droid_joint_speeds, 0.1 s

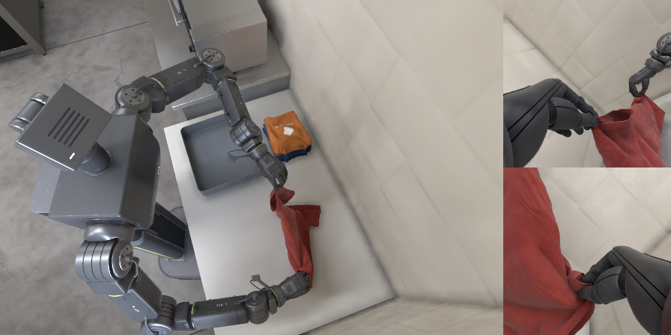R joints 3 28 -6 93 -110 28 136, 566 -242 185, 51 25 -82, 74 36 57, 0, tips 11 34 105, 18 42 105, 1 41 106, -10 38 102, -23 40 92. L joints 66 51 -80 125 34 -32 42, 484 18 365, 31 -39 -87, -53 68 -50, 0, tips 14 -38 105, 19 -45 106, 2 -39 106, -10 -38 102, -23 -40 91. Torso joints 897. Base. Camera 441 -277 1208, -4 40 -92, 100 -1 -5

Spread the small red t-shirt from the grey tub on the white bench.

[-0.28, 0.09, 0.11, 0.17, 0.08, -0.01, -0.02, 1.00, 0.000, 0.000, 0.000, 0.000, 0.000, 0.000, 0.000, 0.000, 0.000, 0.000, 0.000, 0.000, 0.000, 0.000, 0.000, -0.32, 0.01, 0.05, 0.18, -0.36, -0.05, 0.11, 1.00, 0.000, 0.000, 0.000, 0.000, 0.000, 0.000, 0.000, 0.000, 0.000, 0.000, 0.000, 0.000, 0.000, 0.000, 0.000, 0.000, 0.000, 0.000, 0.00]
